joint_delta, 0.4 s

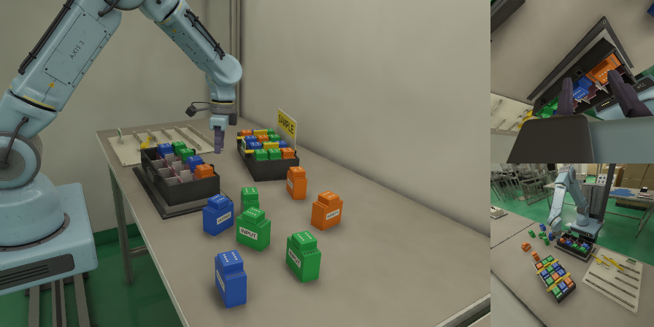R joints 2 33 12 102 -27 60 33, 546 48 128, -9 -6 -99, -54 -84 9, 48. Torso joints 531. Base. Camera 170 -791 441, 44 81 -38, 88 -47 1

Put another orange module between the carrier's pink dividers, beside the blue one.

R544541434410500523529500 B500500500
